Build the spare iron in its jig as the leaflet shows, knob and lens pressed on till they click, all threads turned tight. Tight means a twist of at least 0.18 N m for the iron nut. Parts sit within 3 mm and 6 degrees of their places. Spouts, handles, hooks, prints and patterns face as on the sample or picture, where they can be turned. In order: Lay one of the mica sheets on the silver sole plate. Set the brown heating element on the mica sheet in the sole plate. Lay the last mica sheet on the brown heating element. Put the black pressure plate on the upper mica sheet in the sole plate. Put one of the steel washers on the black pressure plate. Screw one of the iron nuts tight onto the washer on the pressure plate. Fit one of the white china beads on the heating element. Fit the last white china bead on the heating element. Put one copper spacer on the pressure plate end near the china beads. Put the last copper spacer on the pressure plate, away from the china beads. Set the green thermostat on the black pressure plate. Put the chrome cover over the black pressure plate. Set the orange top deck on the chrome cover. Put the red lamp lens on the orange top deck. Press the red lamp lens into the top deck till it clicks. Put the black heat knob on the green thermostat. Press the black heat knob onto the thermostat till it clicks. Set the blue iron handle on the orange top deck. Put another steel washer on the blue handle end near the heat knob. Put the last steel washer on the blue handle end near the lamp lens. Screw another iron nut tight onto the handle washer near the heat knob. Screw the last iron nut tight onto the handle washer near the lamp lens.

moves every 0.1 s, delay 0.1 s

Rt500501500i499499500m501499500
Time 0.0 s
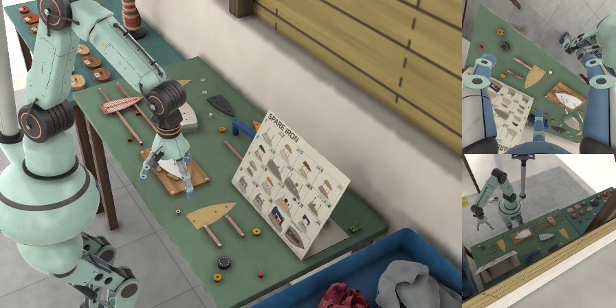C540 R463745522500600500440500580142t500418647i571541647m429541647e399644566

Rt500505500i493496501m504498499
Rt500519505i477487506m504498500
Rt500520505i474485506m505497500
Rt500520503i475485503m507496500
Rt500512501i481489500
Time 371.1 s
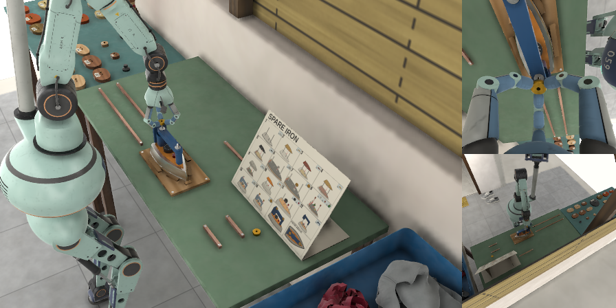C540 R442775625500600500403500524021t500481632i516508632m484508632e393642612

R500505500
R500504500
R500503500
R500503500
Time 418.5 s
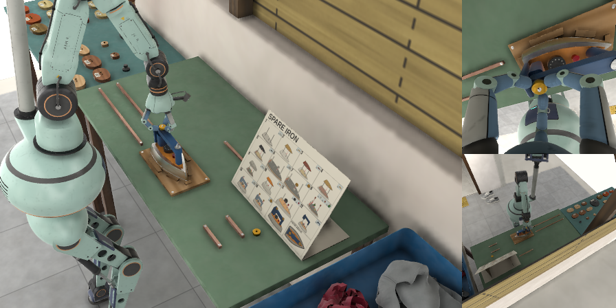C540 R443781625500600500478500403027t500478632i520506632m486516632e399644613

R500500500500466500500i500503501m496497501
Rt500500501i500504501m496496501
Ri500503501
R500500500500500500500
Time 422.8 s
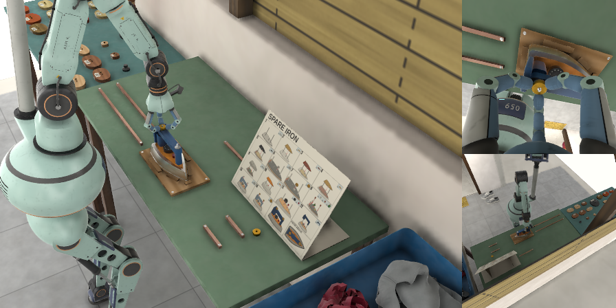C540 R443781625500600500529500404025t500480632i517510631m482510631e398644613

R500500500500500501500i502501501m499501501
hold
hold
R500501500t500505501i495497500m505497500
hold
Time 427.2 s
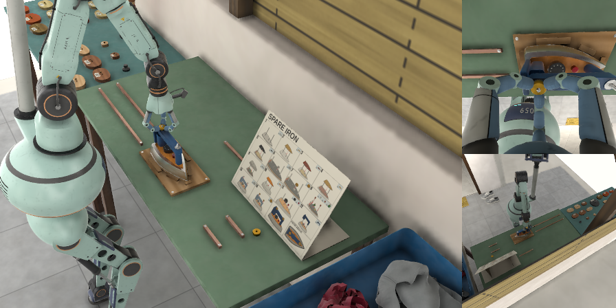C540 R443781624500600500499500400019t500482632i515508632m485509632e399645613

R500500500500509500500m521487482
R500500500500517500500
R500500500500520500500t500517488i477489481m521486480
R500500500500521500500t500519486i474488478m523484478
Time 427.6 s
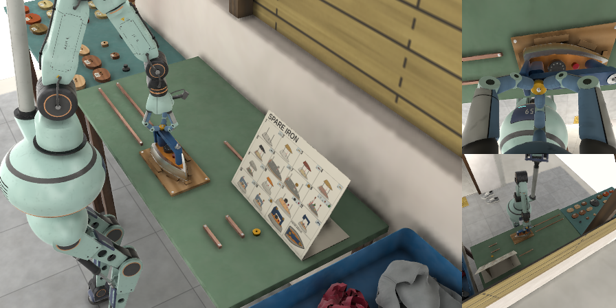C540 R443781624500600500485500401020t500482632i516507632m486510632e399644613

R500500500500521500500t500521484i472488475m524482475
R499500499500520500500t500521483i471489474
R500500499500513501500t500521484m522480476
Rt500520484i470492475m520479476
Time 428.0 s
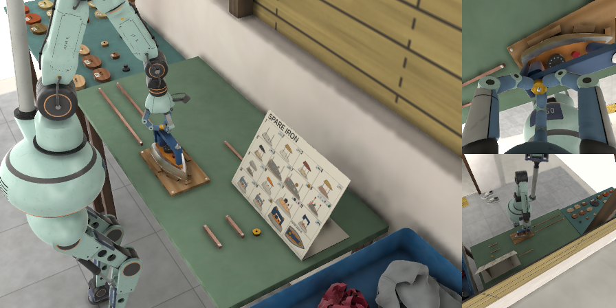C540 R442781625500600500457500410020t500482632i519504632m489513632e399644613

R500500499500501500500i470493476m519478477
Rt500520485i471494477m519478478
hold
Rt500515490i478493484m517484484
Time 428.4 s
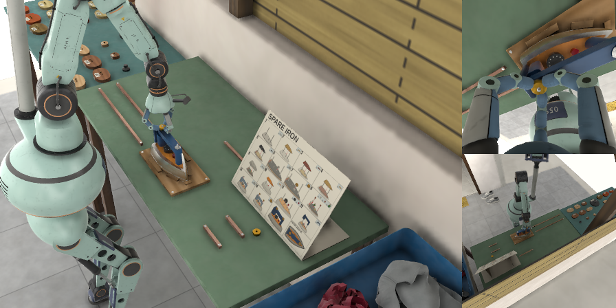C540 R443781624500600500453500412020t500482632i518504632m488513632e399644613

R500499500t500505497i491498496m506493496
R500499500500499500500t500499500i501500500m499500500
Rt500497500i503501500m497501500
R500499500500496500500t500496500i504502500m496502500
R500499500500478500500
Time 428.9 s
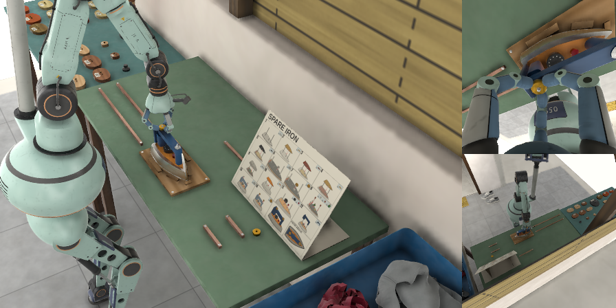C540 R443781624499600500454500411023t500480633i519504632m487514632e399644613

R500500500500459500500i501502500
R501500500500451500500i499503500m497499500
R501500500500453500500i498504500m497497500
R500500500501471500500i498504500m497497500
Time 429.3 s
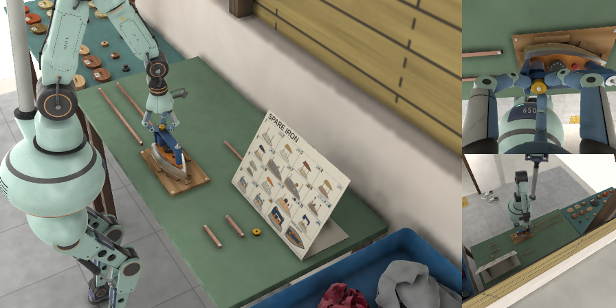C540 R443781624499600500503500400028t500477633i521507632m484515632e399644613

R500500500501490500500m498498500
Ri500502500
hold
Rt500505500i496498500m504497500
Ri496498500
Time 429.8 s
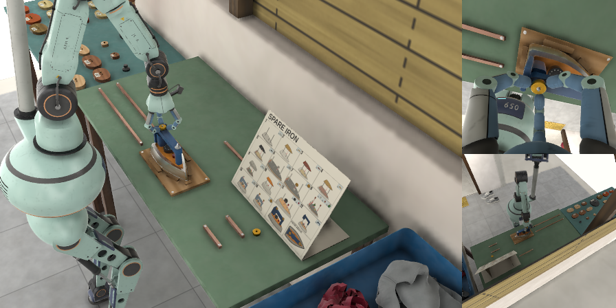C540 R443781624499600501529501404029t500477633i520511632m481512632e399644613

R500501500500501500500t500505500i496498500m504497500
Rt500501499i498499499m502498499
R500500500500503500500t500509494i488493491m512493491
R500500500500512500500t500516488i479488482m521488482
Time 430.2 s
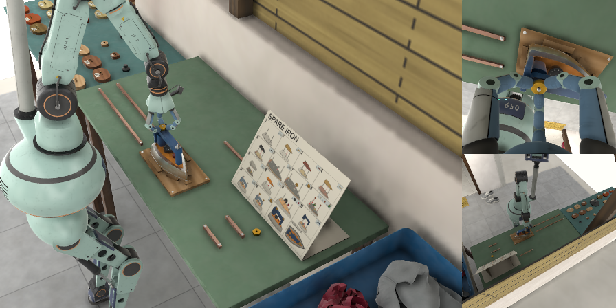C540 R443781625499600501528501404022t500481633i517509633m484510633e399644613

R500500500500519500500t500518487i477487480m523486479
R500500500500514500500t500517488i478489482m521486481
Rt500514490i480491485m517487484
Rt500515490i479491484m518486484
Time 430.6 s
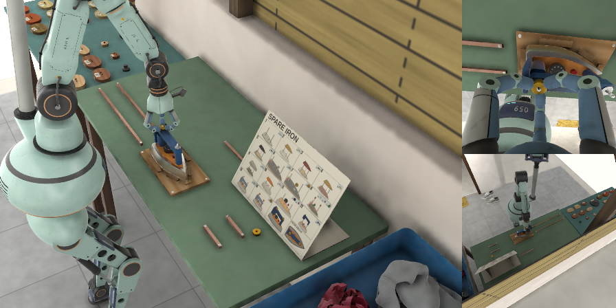C540 R443781624499600501509501400020t500482632i517507631m486511632e399644613

Rt500514490i479492485m517486484
R500500500500502500500i480493486m516486486
R500500500500511500500t500513491i481493486m515486486
R500500500500519500500
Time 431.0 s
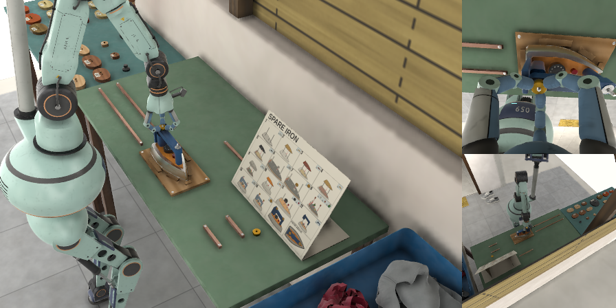C540 R443781624500600500502500400020t500482632i517506631m487511632e399644613

R500500500500515500500i481495487
hold
Ri480497487m513484486
hold
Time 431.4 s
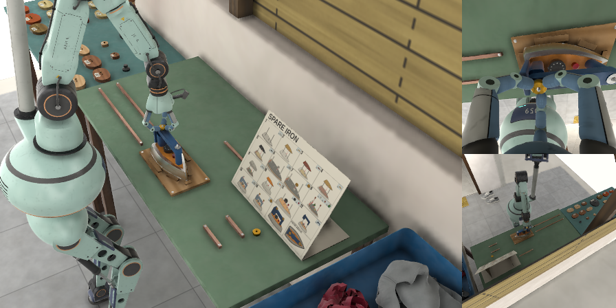C540 R443781624500600500490500401020t500482632i517505631m487512632e399644613

R500500500500502500500t500512492i479498488m512483487
R500500500500511500500
R500500500500519500500i479499488
R499500500500515500500m512482486
Ri479501487
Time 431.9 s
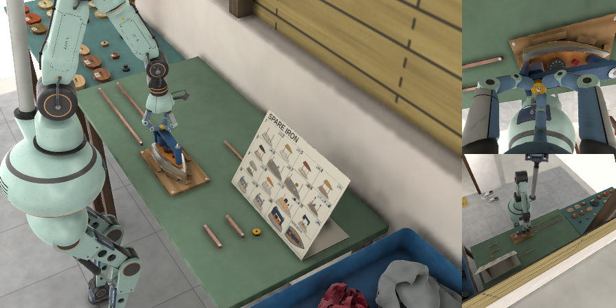C540 R443781625500600500473500404020t500482632i518504631m487512632e399644613

hold
Rt500511492i478502487m513485487
R499500499500503500500t500511493i478503488m512485488
R499500499500512500500
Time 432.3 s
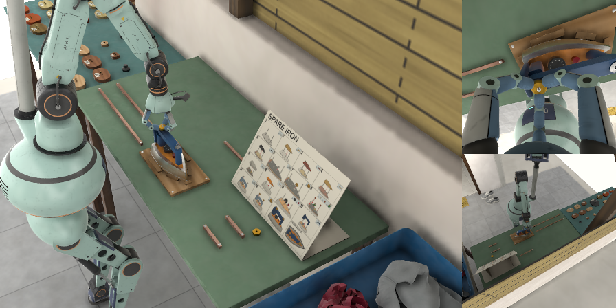C540 R443781625500600500471500404020t500482632i518504631m485509632e399644613

R499500500500519500500
R499500500500515501500
Rt500509493i478504488
R499500499501502500500t500509494
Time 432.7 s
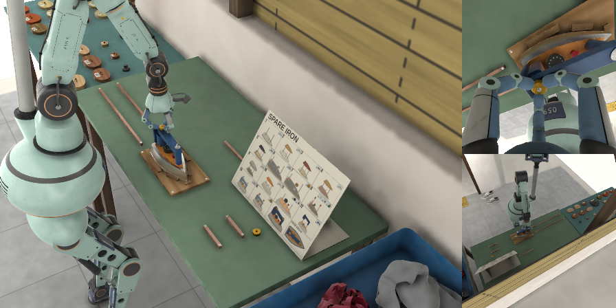C540 R443781625500600500454500411020t500483632i518504632m484509632e399644613

Ri478505488
hold
R499500499500503500500
R499500499500515500500
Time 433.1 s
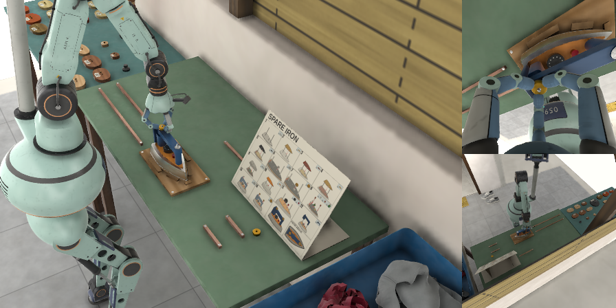C540 R443781625500600500454500411020t500483632i518505632m484509632e398644613

R499500499500525501500
R499500500500519501500
Rm515486486
R500500500t500512492i485493489m514487486
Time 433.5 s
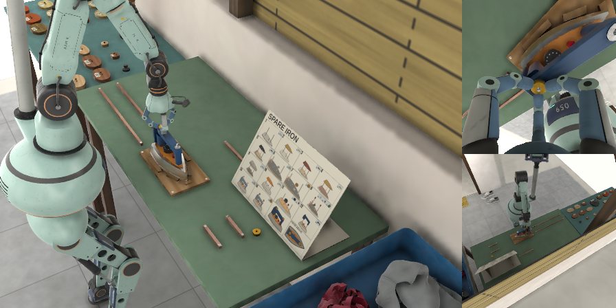C540 R442781625500600500434500425020t500482632i511514631m484508632e399644613

Ri486490489m515487486
Rt500509494i489492492m512490490
Rt500503498i496497498m504496497
Rt500499500i501501500m499501500
Rt500497500i503502500m497502500
Rt500496500i504503500m495502500
hold
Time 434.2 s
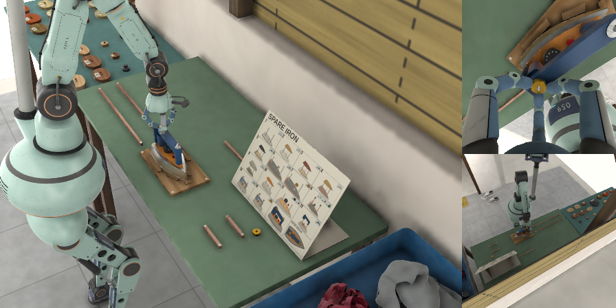C540 R442781625500600500433500426024t500479632i512516631m483509632e398644613

Ri503500500m497502500
Ri504497501
Ri505496501
Ri504496502m499501501
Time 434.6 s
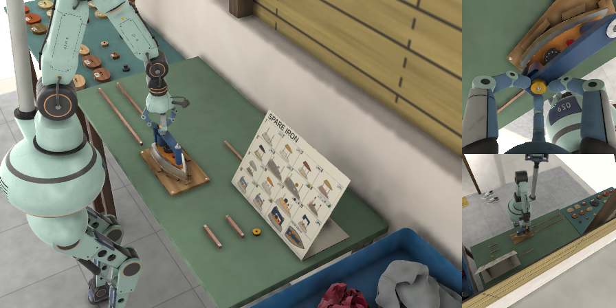C540 R442781625500600500433500426030t500477632i516517631m480511632e399644613

Ri503498501
Ri502499501
Ri501499500
R500499500t500498501i502500500m499501500
R500494500
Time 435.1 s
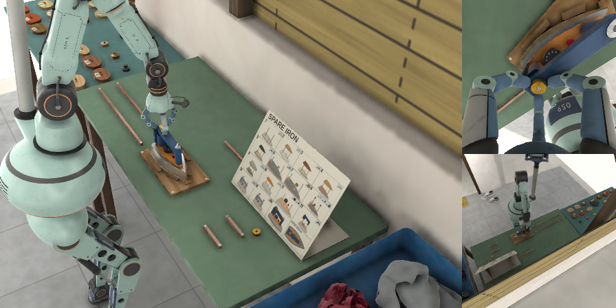C540 R442781625500600500433500426032t500476632i520513633m479511633e399644613

R500487499
R502476497500498500500
R506468494500494500500
R514477484500483500500
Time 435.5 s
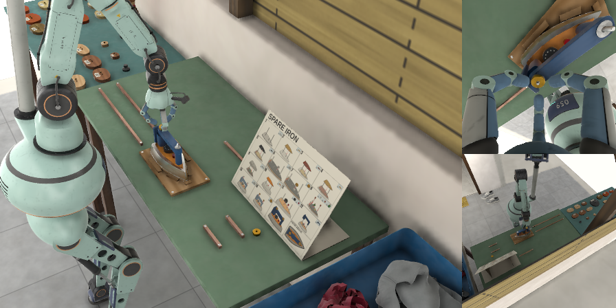C540 R443775624500600500434500425034t500475633i522513633m478512633e393642612

R522492474500473500500
R527503469500469500500
R528508469499469500500
R527510468499468500500
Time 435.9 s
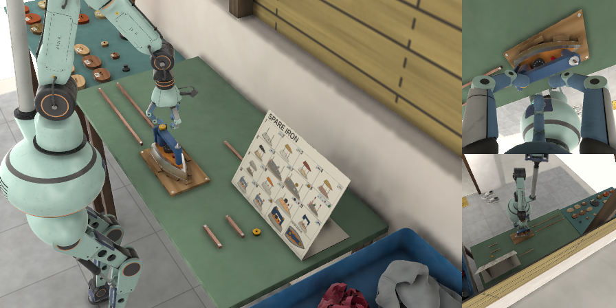C540 R451769614500600501463501407035t500474633i522513633m478512633e393642609

R526510468500468500500
R527510468500468499500
R527510469499468499500
R527511469499467499500
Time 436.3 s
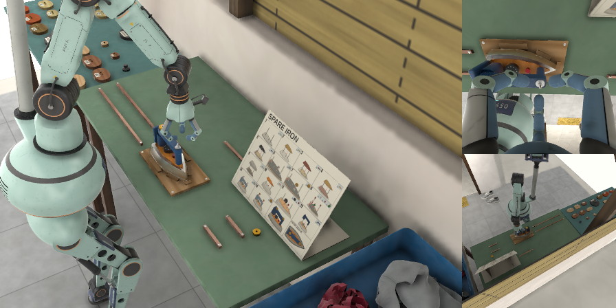C540 R463774600499600501510501400035t500474633i522513633m478512633e406647606

R527510469500468499500
R527510468500468500500
R527510469499468500500
R527511469499468499500
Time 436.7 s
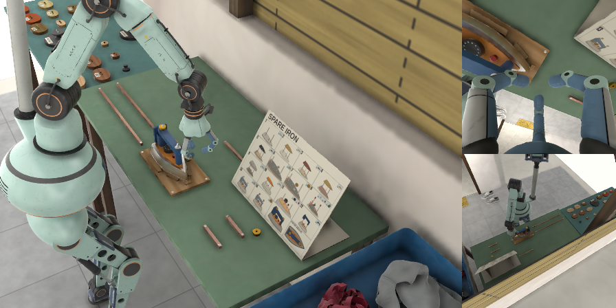C540 R476779585499600501560502420035t500474633i522513633m478512633e420654599

R526510469500468499500
R526510469500468499500
R527510469499468499500
R527510469499469500500
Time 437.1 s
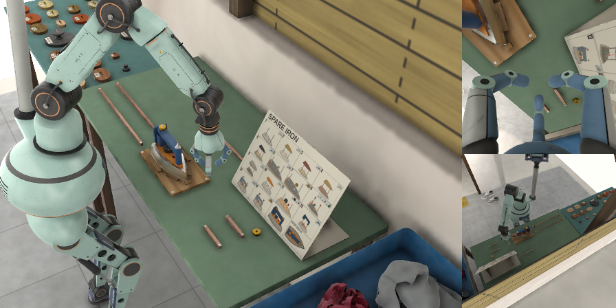C540 R487783573499600501588501452035t500474633i522513633m478512633e428660593

R526510469500469500500
R526510469500468499500
R527511468499468499500
R527511469499468499500
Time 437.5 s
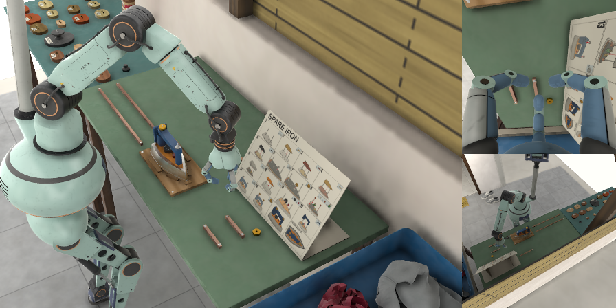C540 R498787559499600501600501498035t500474633i522513633m478512633e437670585

R527511469500468500500
R527512469500468500500
R526513469499469499500
R525515470499469499500
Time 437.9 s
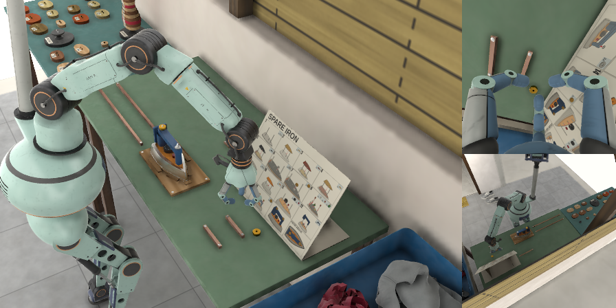C540 R512793544499600501587501550035t500474633i522513633m478512633e446687574

R523517472500472499500
R517516480500480499500
R510513490500489499500
R504507496
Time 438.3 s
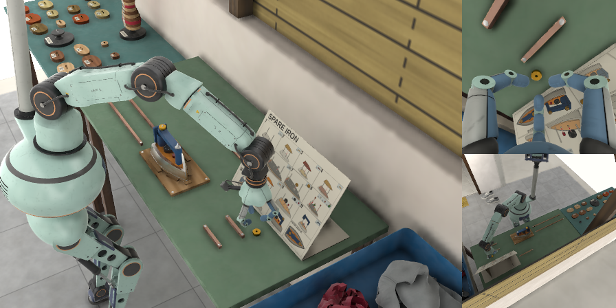C540 R520799534499600500565500576035t500474633i522513633m478512633e450699569

R501502499499499500500
hold
hold
R500505500
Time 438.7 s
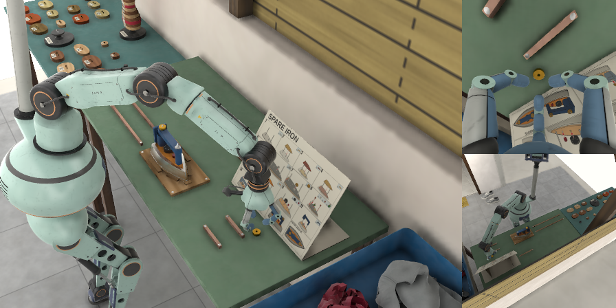C540 R521801533499600500562501579035t500474633i522513633m478512633e451702568

R499510500
R500514500
R500517499
R500517499
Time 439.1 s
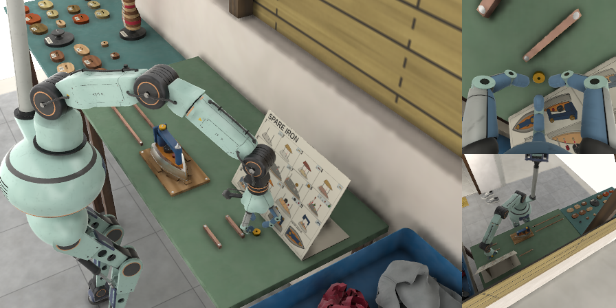C540 R521804533499600500562501578035t500474633i522513633m478512633e451704568

R500514500
R500511500
R500509500
hold
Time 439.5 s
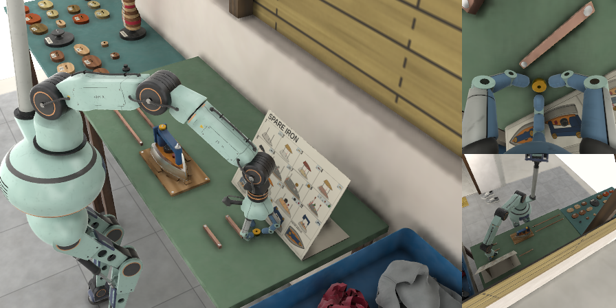C540 R521811533499600500562501578035t500474633i522513633m478512633e452708567

hold
R500500500
hold
Rt500506500i496497500m504498500
hold
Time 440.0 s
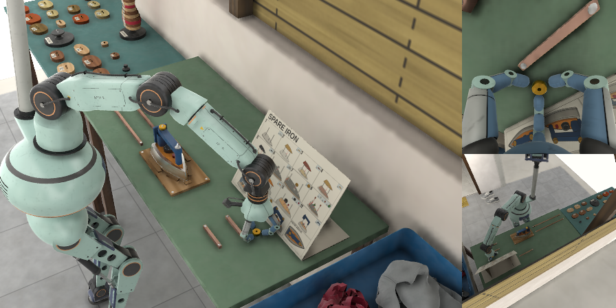C540 R521812532499600500562501578035t500475633i522513633m478512633e452709567

Ri496497500m504498500
Rt500504500i495498500m505497500
Ri495498500
Rt500503500i495498500m502499500
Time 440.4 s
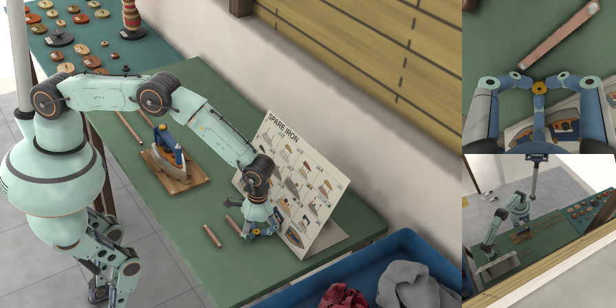C540 R521812532499600500562501578023t500481633i517510633m483510633e452709567

Rt500500498i498499498m502499498
Rt500502497i496497496m505497496
Rt500503497i495497495m507496495
Rt500502498i496498497m505497497
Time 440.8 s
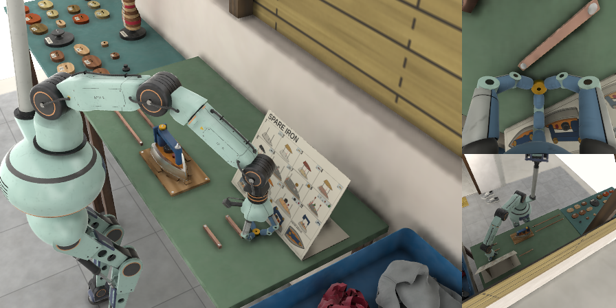C540 R521812532499600500562501578021t500481632i516509632m484509632e452709567

R500499500
R500496500
R499490501
R497481504500498499500
